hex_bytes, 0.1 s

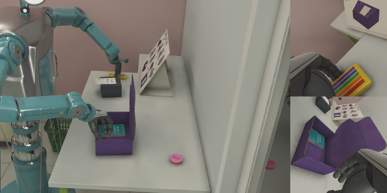R -121 769 1105, 27 96 -4, 44 -9 89, 29, tips 15 25 125, 21 68 126, 5 69 125. L -126 918 1975, 0 100 0, -9 0 -100, 58, tips 15 -11 124, 21 -85 126, 4 -84 125. Base. Camera 933, 2 47 88, 100 -5 0

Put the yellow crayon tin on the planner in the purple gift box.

800800800800800800B47800800800800800800800800800800800800800800800A008047BC7F98008387FF8008267FF800800800
